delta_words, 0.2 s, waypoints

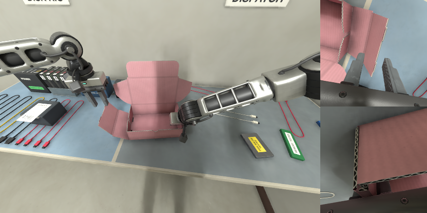R 92 459 348, -5 89 45, -100 -2 -8, 9. L -237 308 331, 6 100 1, -99 6 -8, 33. Base. Head 0 45. Camera 482, 0 70 71, 100 0 0

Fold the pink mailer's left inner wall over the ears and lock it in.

R right 1 down 5 tipaway 1 close 9 L left 46 down 28 near 4 tipright 5 open 7
